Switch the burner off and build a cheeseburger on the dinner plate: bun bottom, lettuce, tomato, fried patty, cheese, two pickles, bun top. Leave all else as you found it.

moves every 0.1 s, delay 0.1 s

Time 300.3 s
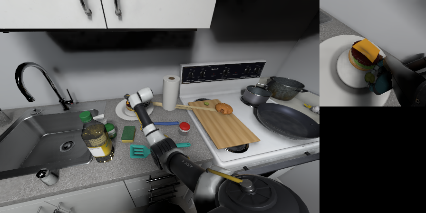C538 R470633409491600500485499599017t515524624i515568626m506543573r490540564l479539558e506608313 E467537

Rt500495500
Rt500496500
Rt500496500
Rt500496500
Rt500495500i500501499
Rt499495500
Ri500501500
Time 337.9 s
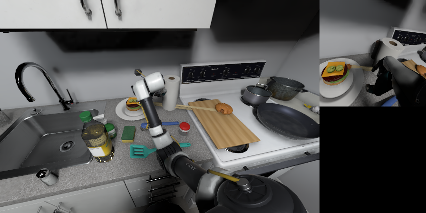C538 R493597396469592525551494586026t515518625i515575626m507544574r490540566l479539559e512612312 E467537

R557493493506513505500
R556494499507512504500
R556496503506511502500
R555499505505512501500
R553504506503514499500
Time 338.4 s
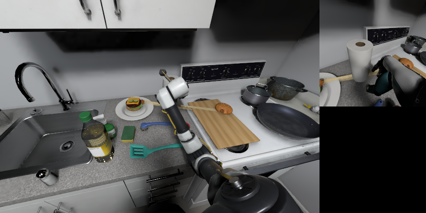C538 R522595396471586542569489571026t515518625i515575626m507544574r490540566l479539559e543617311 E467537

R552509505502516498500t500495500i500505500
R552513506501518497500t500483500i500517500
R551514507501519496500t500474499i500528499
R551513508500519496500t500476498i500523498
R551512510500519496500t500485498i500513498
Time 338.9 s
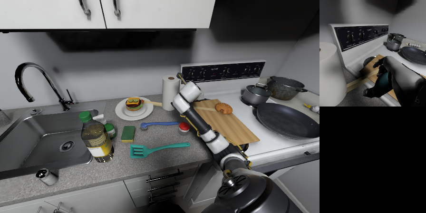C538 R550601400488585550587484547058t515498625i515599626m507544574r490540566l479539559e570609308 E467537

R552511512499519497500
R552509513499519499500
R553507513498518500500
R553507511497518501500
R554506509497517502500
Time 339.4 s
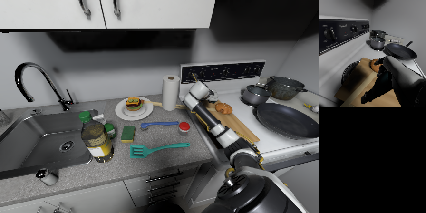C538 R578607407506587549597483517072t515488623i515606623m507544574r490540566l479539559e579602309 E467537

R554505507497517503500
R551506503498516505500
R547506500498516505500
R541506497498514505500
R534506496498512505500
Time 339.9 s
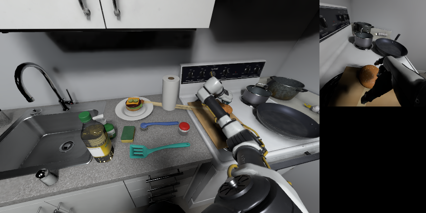C538 R604611410513590542599491489072t515488623i515606623m507544574r490540566l479539559e580594314 E467537

R525508496499508503500
R516510496500506502500
R508507496500503501500
hold
hold
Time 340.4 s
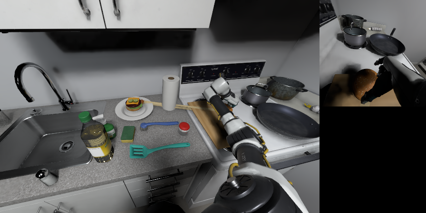C538 R614616408512591539598496479072t515488623i515606623m507544574r490540566l479539559e580592315 E467537

hold
hold
hold
R499498499
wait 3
R499498498
Rt500498499i501503499m499501503
R499498498t500491496i502511495m498508519r499500508l501499504
Rt500484491i504520489m497538539r497516536l500503524
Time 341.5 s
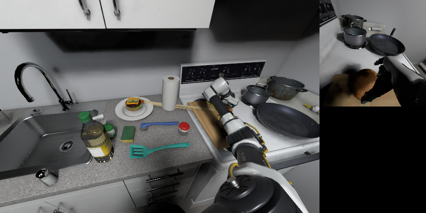C538 R614616408512591539598496479072t515487623i515606623m506544575r490540566l479539560e580592315 E467537

Rt501480486i505518488m499568534r496557547l495532544
Rt499485488i503511491m500577513r496586528l490573530
Rt500492492i501506494m499550496r499569504l491579501
Rm500520495r502534491l496551483
Rt500499498m499507496r502513493l501517487
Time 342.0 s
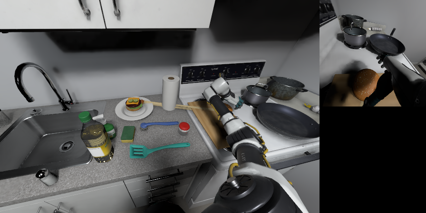C538 R614616408512591539598496479096t515465608i521628609m505623612r486618612l470604601e580592315 E467537

Rt500503502i500494504m499499502r501501502l502501499
R500503501500501500500t500510509i500492506m500493506r500493507l502495504
R501510505500503500500t500511509m500490508r500495504l501495505
R499515506500503500500i500494504m500495504r500494504
R499515505500503499500t500501500i500495504m500497503r500497502
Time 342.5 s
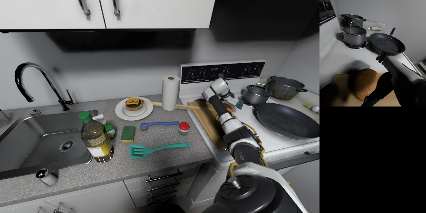C538 R614618410513591538597496477096t515472614i521623613m504622615r488622612l472616593e577593317 E467537

R500513502
R500511501t500499499
R500509499501501500500t500501500
R500508498t501500500i500499500m500499500
R500506498
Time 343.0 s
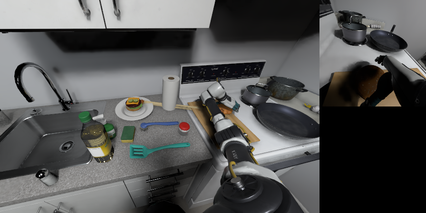C538 R614626412515591538596495474096t515474615i521618617m504619618r488619614l472616594e571595320 E467537

R499504499t500501501
hold
R499499498
hold
Rt500505504i500492506m500491506r500491506l500491507
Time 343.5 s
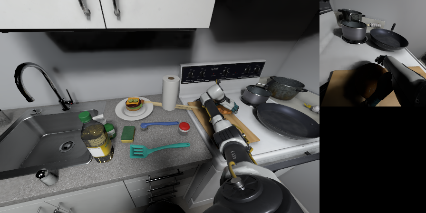C538 R614628412515591538596495473096t515476616i521617617m504618618r488619614l472616594e570596320 E467537

Rt500512507i500489507m500488507r500488507l500489508
Rt500509506i500492505m500495503r500494504l500493505
Rt500503501i500498500m500501499r500495502l500497502
Rt500505502i500496502m500497501r500492502l500495503
hold
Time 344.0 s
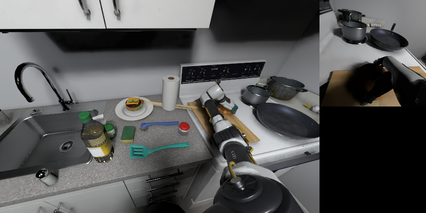C538 R614628412515591538596495473096t515484621i521608623m504611623r488609620l472606601e570596320 E467537

Rr500501500
Rt500504501r499497501
R499499499500500500500r499498501
Rr499501500
Rr500498501
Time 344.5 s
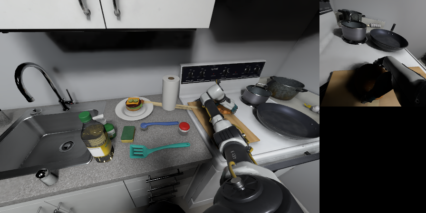C538 R614628412515591538596495474096t515488623i521605624m504607625r488607621l472601604e570596320 E467537

R499499498t500505502i500496502m500495501r500501500l501497502
hold
Rt500506502i500495502
Rm500497500r499499500l500498501
hold
hold
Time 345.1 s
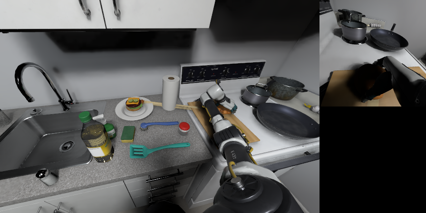C538 R614628412515591538596495474096t515491624i521601626m504602625r488609621l472597606e570596320 E467537

R500498498r499500500
R499497498
hold
R499497498i500498500
R500496498
R500494498t500503501
R499491498m500498500r501500500
R498489498t500503501
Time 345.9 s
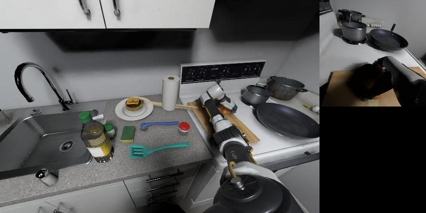C538 R614627412515591538596495474094t515492624i521600626m504602625r487609621l472597606e570595320 E467537

R496488497
R495487497l500499500
R493486497
R491486497
R488487496
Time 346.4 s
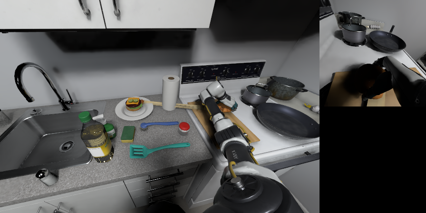C538 R612622411515591538596495474092t515493625i521600625m504601625r488609620l472596606e571595320 E467537

R487489496
R491493497
Ri500498500
hold
hold
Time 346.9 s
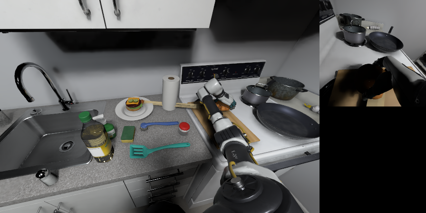C538 R608619411515591538596495473091t515493625i521599625m504601625r488609620l472596606e571595320 E467537

R499497498m500498500
R493496499500498500500t500503500
R487494500501495500500
R479495499501492500500l500499501
R475496497501490500500t500503500i500498500m500498500
R469499495500488499500l500498501
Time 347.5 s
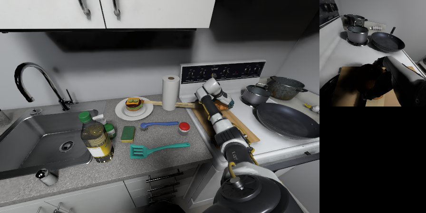C538 R603618411513591540598495479089t515495624i521599625m504600625r488609620l472596606e571596318 E467537

R463501492500487499500t500502500m500498500
R457502490500485500500i500498500m500497500l500498501
R452500488500483501500
R450497486500481501500
R448494485500480502500i500498500
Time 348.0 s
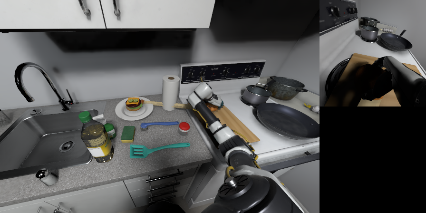C538 R584619408504591542600494503087t515495624i521597625m504598625r488609620l472593608e575602312 E467537

R449489485500480503500m500498500l500499500
R450485486500481503500
R451481486500480502500
R451479486501480502500
R453478486501480502500
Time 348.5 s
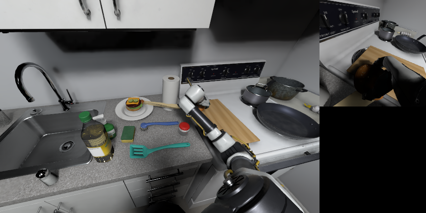C538 R558614401487590541593497537086t515495624i521596625m504597625r488609620l472592608e576606308 E467537

R454478485501481502500
R455478484502481502500
R455478485502480502500
R455480486502480501500
R453481487502480501500
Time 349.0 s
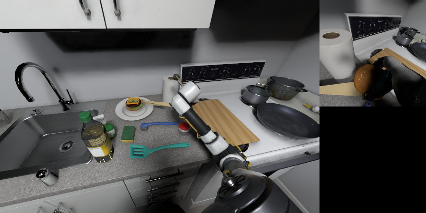C538 R534603393471589536575498566086t515495624i521596625m504597625r488609620l472592608e569611308 E467537

R450485490501481500500
R447487493500481500500
R445491499500481500500
R445493504500482500500
R445495510499483499500
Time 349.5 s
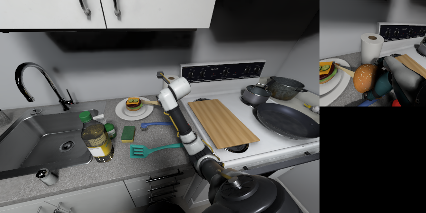C538 R509597389460588525548498587086t515495624i521596625m504597625r488609620l472592608e542617311 E467537

R446496514499484498500
R448498519500485497500
R450501523501486497500
R453504528501487498500
R456507531501488498500
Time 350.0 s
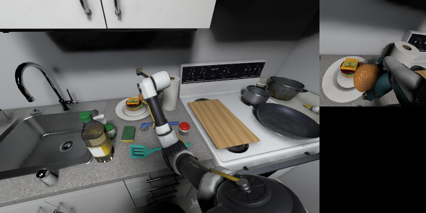C538 R482596397458590512522497598086t515495624i521596625m504597625r488609620l472592608e515611314 E467537

R460510532501489498500
R466513531502491499500
R472516529502493500500
R478518526501494500500
R482520523501496500500
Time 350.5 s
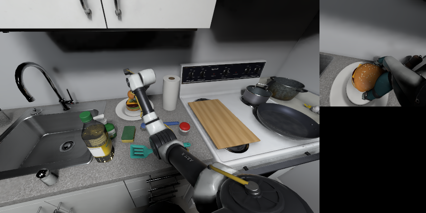C538 R462603412460591505502496600086t515495624i521596625m504597625r488609620l472592608e505599319 E467537

R486521519501497500500
R490521514501498501500
R494520510501499501500
R497518506
R499515502501500500500
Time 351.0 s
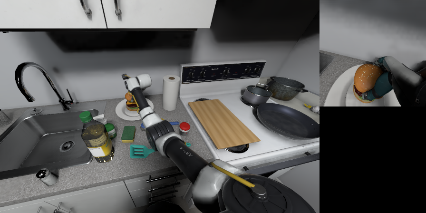C538 R455614421459591502496496600086t515495624i521596625m504597625r488609620l472592608e502592322 E467537

R500510500
R500508499
hold
R501500498
hold
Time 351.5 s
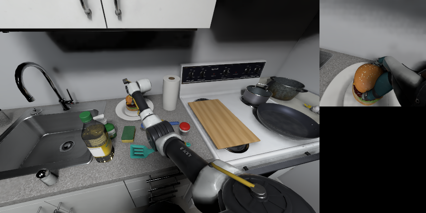C538 R454620423459591503495495600086t515495624i521596625m504597625r488609620l472592608e502592322 E467537

hold
hold
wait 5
R500498497
R500499495
R500501495
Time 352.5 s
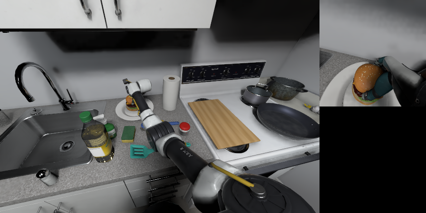C538 R454620422459591503496495600086t515495624i521596625m504597625r488609620l472592608e502593322 E467537

R499501497l501498501
Rt500499500i500502500m500502500l501502500
Rt500494499i500508499m500507500l500510496
R500498498t500491498i500509499m500511499l500511495
Rt500492498i500509498m500509499
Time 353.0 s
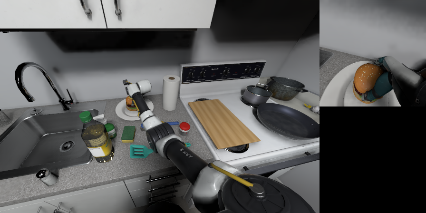C538 R454621422459591503496495600095t515491623i521601624m504602625r488609620l473597606e502594321 E467537

hold
Rl499504497
hold
hold
Rt500501500l499504498
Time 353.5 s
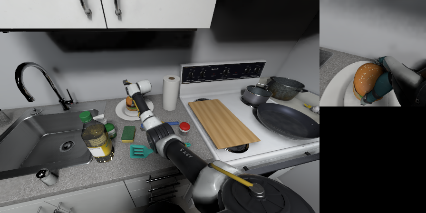C538 R454621422459591503496495600096t515485622i521608623m504608624r488609620l472603603e502594321 E467537

Rt500496498i500506497m500506497r500506496l500506496
Rt501490494i500510494m500510494r500510494l500511492
Rr500508495
Rt500495496r500505497
hold
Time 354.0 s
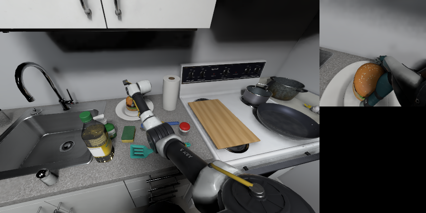C538 R454621422459591503496495600096t516476617i521617617m504618619r488618615l473612597e502594321 E467537

Rl499503497
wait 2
R500494498t500494496i500506495m500506495r500506495l498508493
R500490498
R500483499t500495496
R500479499t500498499
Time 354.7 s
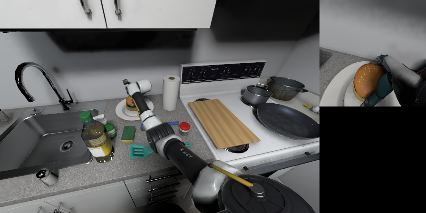C538 R454619422459591503496495600096t515471613i521622613m504623614r488623611l471618592e502594321 E467537

R502472499499500501500
R506467498498502503500l500501499
R517465497497505507500
R529469493495507511500
R540476488494509514500
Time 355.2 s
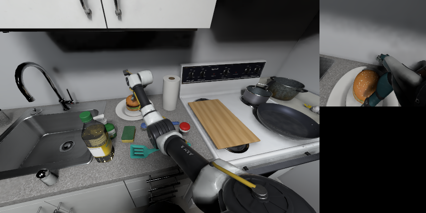C538 R456608422457590502498496600096t515469612i521624612m504624613r488625609l471620589e504591324 E467537

R543479481493509515500
R542483471493507514500
R539485462492505512500
R532489454492503509500
R527493449493502506500
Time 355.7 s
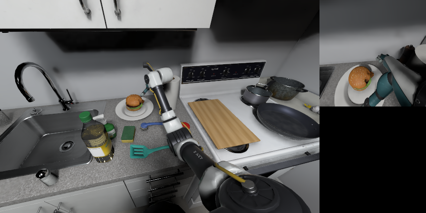C538 R477596411436577501512510599096t515469612i521624612m504624613r488625609l471621589e524604322 E467537

R522498446494502502500
R520503447495504500500
R520508456498509498500
R522513469501514497500
R521513485504516497500
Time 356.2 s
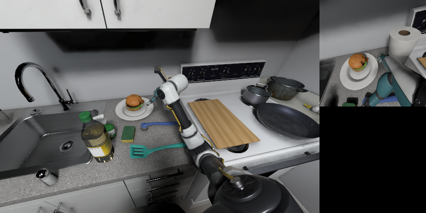C538 R489596386433574501521518596096t515469612i521624612m504624613r488625609l471621589e546615313 E467537

R520512497506517497500
R519510503507516496500
R518509504507515496500
R516506501507513497500
R515505498506511497500
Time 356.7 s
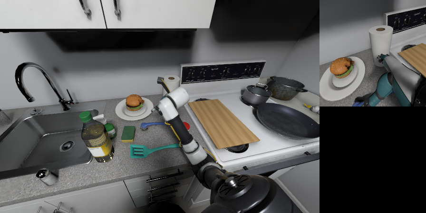C538 R500602385441576527548507587096t515469612i521624612m504624613r488625609l471621589e548623303 E467537

R514503492505508499500
R512502488503506500500
R507500490
hold
hold
